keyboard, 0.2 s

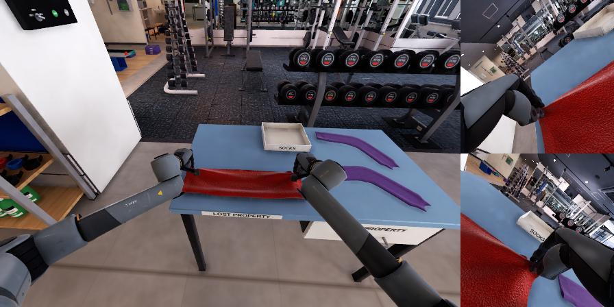R 276 544 514, 1 95 30, 5 -30 95, 0, tips 16 35 124, 24 51 125, 6 52 125, -13 47 121. L -170 546 542, 2 96 29, -5 29 -96, 0, tips 16 -37 124, 24 -51 125, 6 -52 125, -13 -47 121. Base. Camera 1402, 0 66 75, 100 0 0

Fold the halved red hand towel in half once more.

R> d1 f4 w7 i1 L> f5 w6 i1
